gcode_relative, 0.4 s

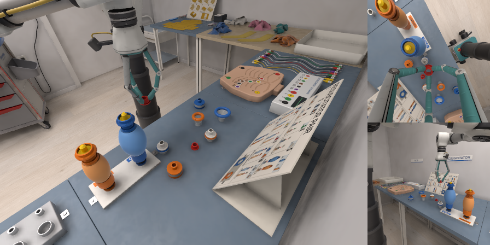R 431 -251 245, 0 0 -100, -47 88 0, 18, tips 0 -16 199, 13 8 199, -14 8 199. Base. Camera 844 -484 540, -54 52 -67, 73 68 -6

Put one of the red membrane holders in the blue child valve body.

G91 G1 X8.3 Y-59.5 Z19.3 A0.0 B0.0 C0.0 S3.5
